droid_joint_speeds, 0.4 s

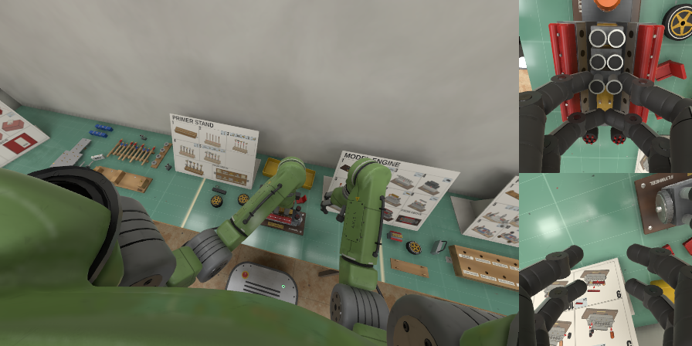R joints -2 -36 71 79 118 150 45, 401 -189 190, 0 -1 -100, 26 97 -1, 38, tips 18 -27 147, 18 27 146, -18 27 147, -18 -27 147. L joints -33 -22 58 74 54 -140 -93, 387 1 148, 0 0 -100, 100 1 0, 19, tips 18 17 146, 18 -18 146, -18 -6 142, -18 6 142. Torso joints 820. Base. Camera 98 17 852, 50 13 -85, 26 -97 0

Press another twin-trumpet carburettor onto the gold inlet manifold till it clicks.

[0.00, 0.00, 0.00, 0.00, 0.00, 0.00, 0.00, 0.70, 0.000, 0.000, 0.000, 0.000, 0.000, 0.000, 0.000, 0.000, 0.000, 0.000, 0.000, 0.000, 0.00, 0.02, -0.07, 0.00, -0.06, 0.07, -0.05, 0.97, 0.000, 0.000, 0.000, 0.000, 0.000, 0.000, 0.000, 0.000, 0.000, 0.000, 0.000, 0.000, 0.000, 0.000, 0.000, 0.000]
